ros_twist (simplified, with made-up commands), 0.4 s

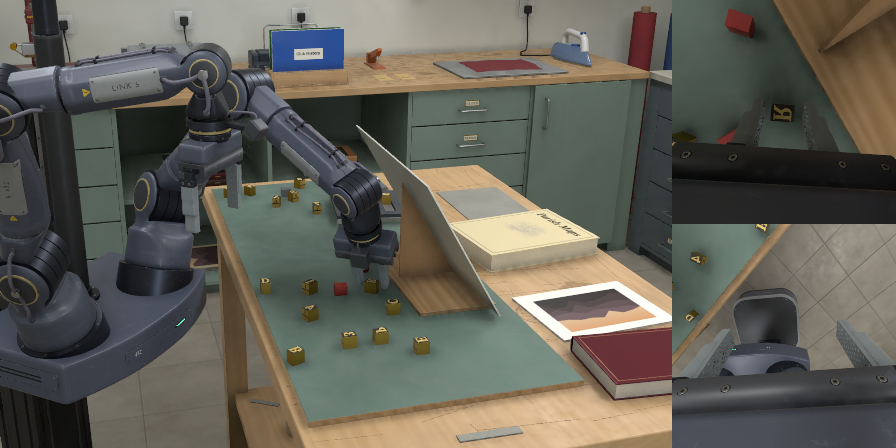R 415 -161 1127, 0 0 -100, 0 -100 0, 110. L 550 171 899, -2 41 -91, 100 6 0, 40. Base. Camera 1107 -1228 1587, -39 85 -36, 91 41 0

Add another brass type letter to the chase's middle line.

right_twist: {linear: {x: 0.000, y: 0.000, z: 0.000}, angular: {x: 0.00, y: 0.00, z: 0.00}}
right_gripper: {position: 0.110}
left_twist: {linear: {x: 0.000, y: 0.000, z: -0.001}, angular: {x: 0.00, y: 0.00, z: 0.00}}
left_gripper: {position: 0.000}
cmd_vel: {linear: {x: 0.000, y: 0.000}, angular: {z: 0.000}}
